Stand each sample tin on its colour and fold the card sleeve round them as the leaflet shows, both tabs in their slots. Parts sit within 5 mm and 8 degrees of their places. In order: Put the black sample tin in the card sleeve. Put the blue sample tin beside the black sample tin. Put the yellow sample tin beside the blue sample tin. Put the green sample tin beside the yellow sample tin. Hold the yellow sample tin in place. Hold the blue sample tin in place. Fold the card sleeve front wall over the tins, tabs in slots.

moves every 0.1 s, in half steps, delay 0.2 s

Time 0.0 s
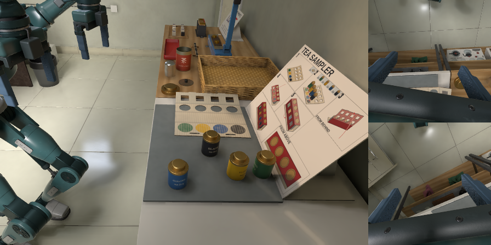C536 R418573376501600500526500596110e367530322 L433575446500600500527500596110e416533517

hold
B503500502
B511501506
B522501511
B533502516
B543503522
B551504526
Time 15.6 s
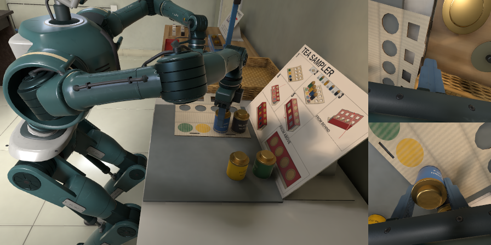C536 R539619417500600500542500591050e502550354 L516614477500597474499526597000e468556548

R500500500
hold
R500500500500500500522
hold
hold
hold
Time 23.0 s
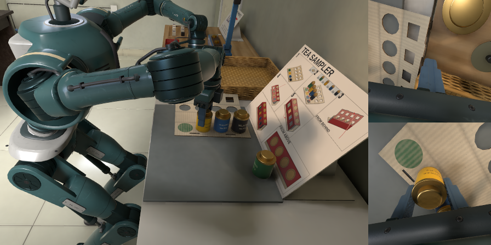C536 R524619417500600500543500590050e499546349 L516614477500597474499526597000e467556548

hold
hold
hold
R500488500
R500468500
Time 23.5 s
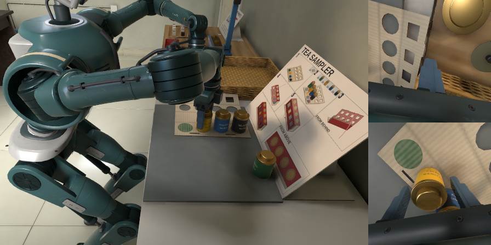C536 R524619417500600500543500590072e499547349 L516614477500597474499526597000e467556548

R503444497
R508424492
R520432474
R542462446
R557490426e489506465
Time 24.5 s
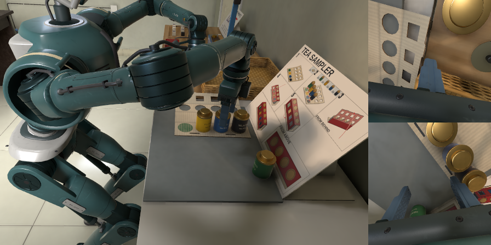C536 R541603396500600501542499591072e493545336 L516614477500597474499526597000e467557548

R560506423498498499500
R559506425
R551506435
R537504453
R522502474
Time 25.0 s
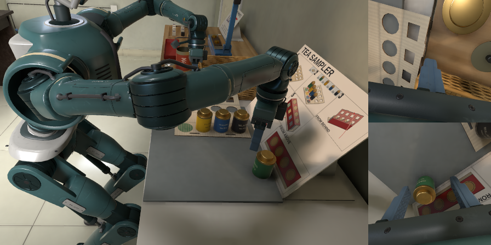C536 R558605374500600500542500591072e494551334 L516614477500597474499526597000e467557548

R508500490
hold
hold
R499514502e500498500
R499532502
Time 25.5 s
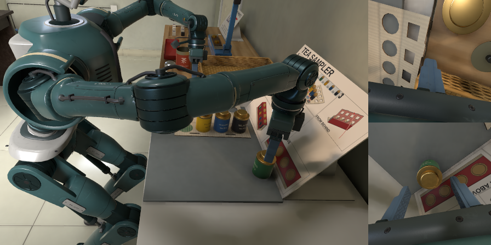C536 R562606369500600500542500591072e495551335 L516614477500597474499526597000e467557548

R499546502
R497554501
R497546501
R500532500
R500516500
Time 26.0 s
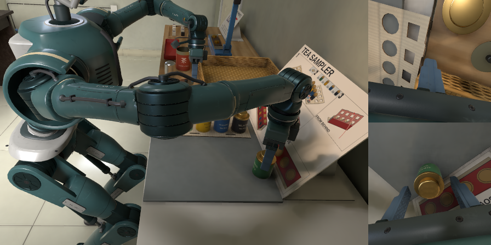C536 R561616369500600500542500591072e495555334 L516614477500597474499526597000e468556548

hold
hold
R500500500
hold
R500500500500500500469
hold
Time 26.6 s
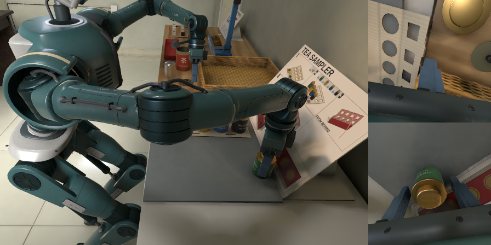C536 R561619369500600500542500591072e496556334 L516614477500597474499526597000e467556548

hold
hold
hold
hold
R499490502
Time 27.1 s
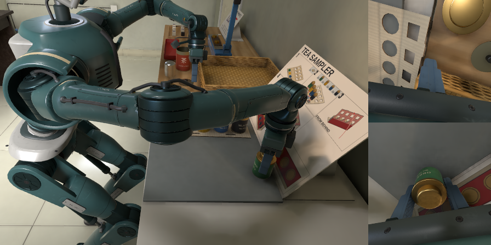C536 R561619369500600500542500591050e496556334 L516614477500597474499526597000e467556548

R497470503
R476460510
R446466521
R422478530e469474465
R409490536e467476465
R405498536
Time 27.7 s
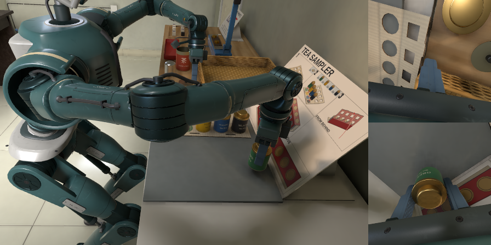C536 R553612373501600500542500591050e491551328 L516614477500597474499526597000e467557548

R405498536
R403498540
R406500539
R409502542e489484495
R411500552
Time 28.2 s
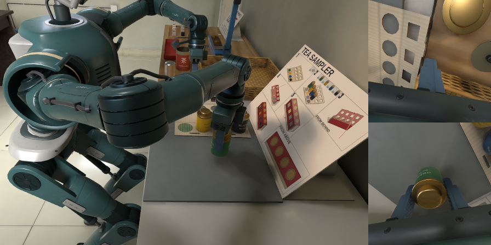C536 R527611383501600500542500591050e484548321 L516614477500597474499526597000e467556548

R425504566
R447508580
R469510591e544482572
R489510593e545486584
R502510583e538494576
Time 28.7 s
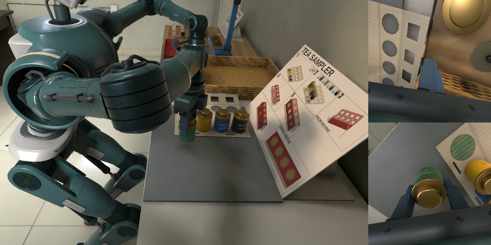C536 R507612401501600499542500591050e490543332 L516614477500597474499526597000e468556548

R506508559
R505504535
R503500514
R501500503
hold
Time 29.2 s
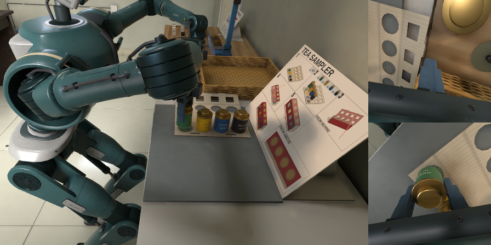C536 R507614417500600500542500591050e496542346 L516614477500597474499526597000e467557548

hold
hold
R504510500
R507520499
R507522499
R504518500
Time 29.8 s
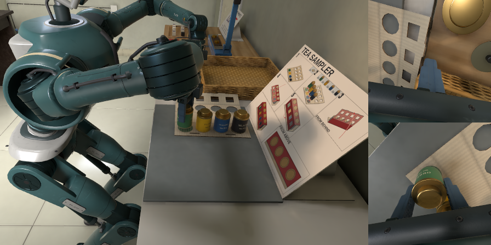C536 R508617417500600500542500591050e497543346 L516614477500597474499526597000e467557548

R502510501
R500504500
hold
hold
R500504500500500500510
hold
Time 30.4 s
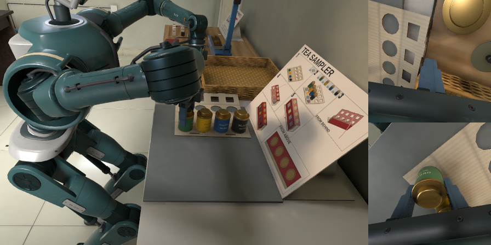C536 R509619417500600500542500591050e497545346 L516614477500597474499526597000e467557548

hold
hold
R500486500
R500466500
R504440500502502501500
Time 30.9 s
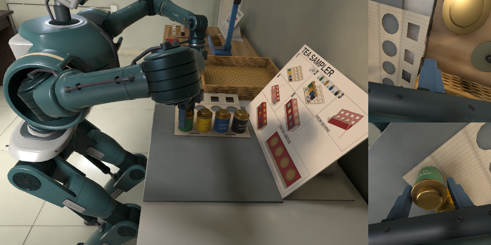C536 R509618417500600500542500591060e497544346 L516614477500597474499526597000e467557548

R510420498503504503500e482468490
R513428501515514511500e483484473
R515458506536530524500e486524444
R521482507551542534500e485554427
R527492507556546536500e483568426
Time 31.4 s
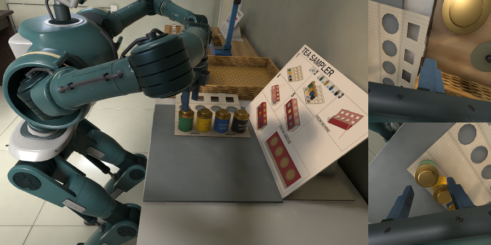C536 R511602418492599514553492584060e493542338 L516613477500597474499526597000e467556548

R532494507557548535500e479570431
R534496506555546534500e476570438
R535500504555546534500e473572445
R538504503554546536500e469572450
R540508502554546536500
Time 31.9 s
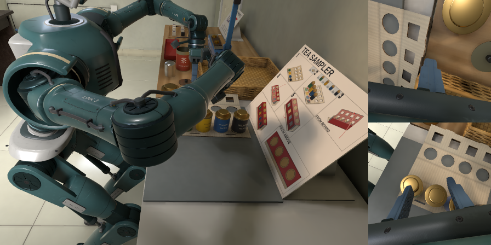C536 R520600419481570569588481544060e487561320 L516614477500597474499526597000e467556548

R541512500553544533500
R536512498545536527500
R527510498531526519500
R516508498518516510500
R504504500507506503500
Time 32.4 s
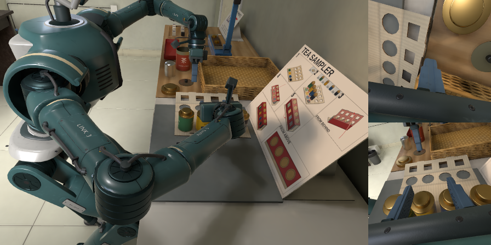C536 R530602419498529596600498503060e480579312 L516613477500597474499526597000e467557548

hold
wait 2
R500500500
R500500500500500500494 L500502500
R500504500 L497514501
R499510502 L494528500500502500500
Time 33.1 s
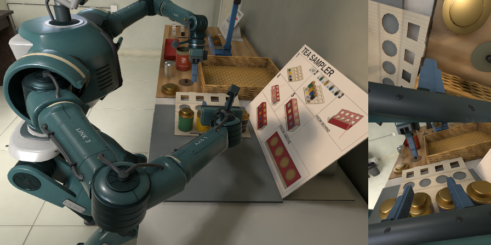C536 R531603419500526597600500500060e479581312 L516614477500597474499526597000e467557548

R501512503 L496540500e502508501
R502510501 L497544501
R500510500 L500540496
R500510500 L500534489
R500510500 L500520485
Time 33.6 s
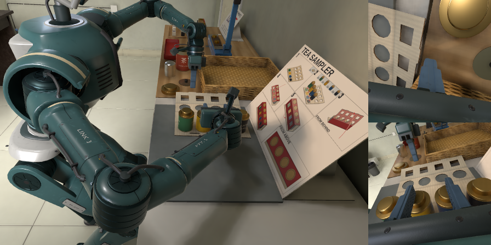C536 R531605419500526597600500500054e479582312 L515623477500597474500526597000e468560548

L501510483
R498512499 L502504486
L502500490
L500486494
L500472494
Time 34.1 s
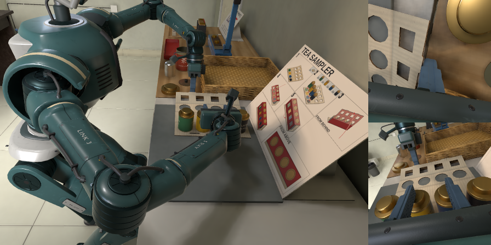C536 R531606419500525597600499500054e479583312 L515627473500597474500526597000e471560546

L501458487
L501448483
L502440475e508468486
L500436468e513466479
L500438463e514468478
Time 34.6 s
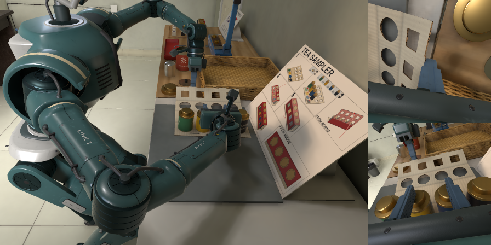C536 R531606419500525597600499500054e479583312 L515616470500597474500526597000e472555544

L501444461e514470478
L501454466
L501466472
L501480483
hold
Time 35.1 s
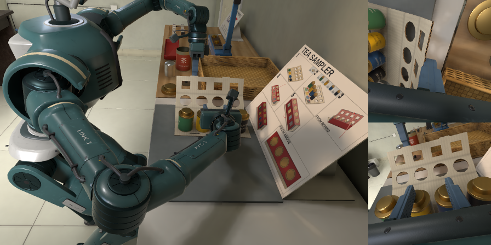C536 R531606419500525597600499500054e479583312 L515602462500597475500525597000e476548538

hold
hold
R500510500 L502492501500500500540
L501484498500500500540
L502474486498500499540
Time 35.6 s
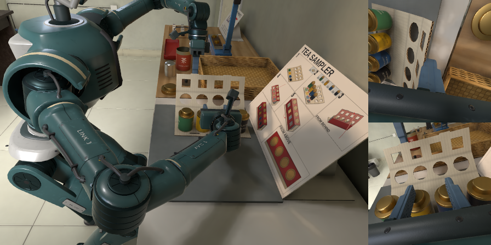C536 R531606419500525597600499500054e479583312 L515599461500597475500525597003e476547538

L501466472498500499540
L501466461500500500540
L501468457500500500540
L500474454500500500540e516476466
L500482452500500500540e517476464
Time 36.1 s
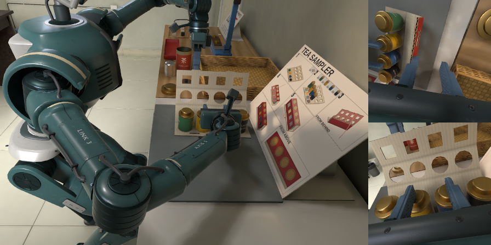C536 R531606419500525597600499500054e479583312 L515591453500597474500526597047e479543533

L499488450500500500540
L499492450500500500540
L500498448499502502536
L500504448
L499508450500500500500
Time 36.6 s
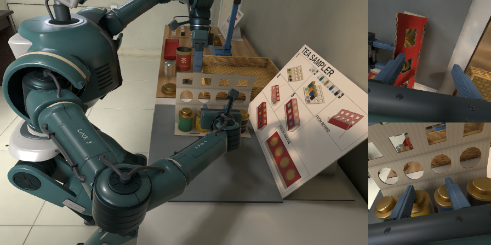C536 R531606419500525597600499500054e479583312 L515587440500597474500526597093e485538522

L500512452
L500516454e514494462
L500522459
L501524466
L500526470
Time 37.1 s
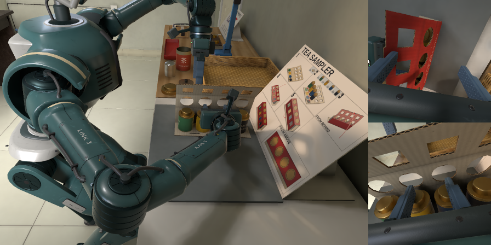C536 R531606419500525597600499500054e479583312 L515590427500597474500526597110e489537511

L501528477
L501526481
R501506498 L500520489
R499502497 L500516496
R499498491 L501514498
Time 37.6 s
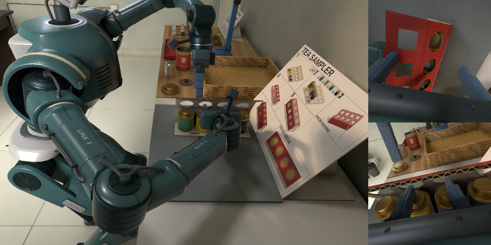C536 R531606419500525597600499500054e479583312 L515595420500596473500527596110e492539506

R500494480 L501514498
R501498455 L500518496506500500500
R501506431 L500524494509500499500
R500514411e458494470 L499528491513502501500
R501516405 L500530489514500502500
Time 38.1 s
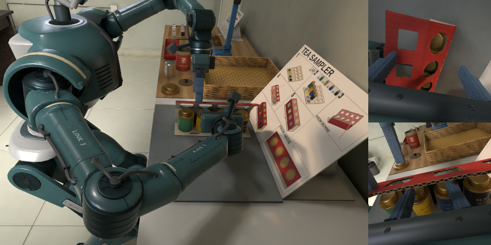C536 R531606409500526597600500500054e474582308 L515598418501597474500526597110e493540503

R502508412 L500536489517500501500
R500498426 L499538491520500500500
R500488444 L500538496522500500500
R500482459 L501538498522502500500
R501480472 L500538500520502500500
